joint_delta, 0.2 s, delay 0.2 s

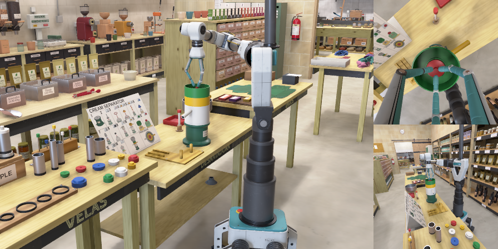R joints 98 68 -77 126 -77 103 57, 350 -237 332, 0 0 -100, -100 -5 0, 18, tips 0 -15 199, 13 7 199, -13 8 199. Torso joints 344. Base. Camera 128 1944 773, 12 -95 -29, -99 -13 0

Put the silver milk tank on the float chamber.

R519553531461521549417528t500486500i512508500m488506500 B500500500
